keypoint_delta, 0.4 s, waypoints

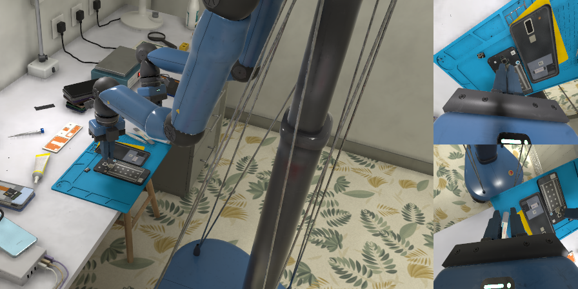R -80 909 1324, 22 88 -42, -52 -26 -81, 22. L -212 937 1176, 0 100 0, 82 0 57, 7. Base. Camera 989, 8 59 80, 99 -13 0

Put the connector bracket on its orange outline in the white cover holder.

R500500500 L501505500495499497505499504 B500500500
